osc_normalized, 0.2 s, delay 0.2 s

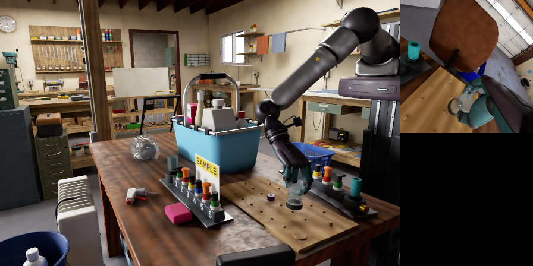R 603 132 102, 0 0 -100, 2 100 0, 36, tips 15 21 124, 24 72 125, 6 71 125, -10 40 61, -21 40 55. Base. Camera 1165 652 435, -44 -87 -22, -89 45 -3

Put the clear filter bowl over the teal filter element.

[-0.242, 0.065, 0.166, -0.003, 0.006, 0.214, 0.56, 0.000, 0.000, 0.000, 0.000, 0.000, 0.000, 0.000, 0.000, 0.000, 0.000, 0.000, 0.000, 0.000, 0.000, 0.000, 0.000, 0.000, 0.000]
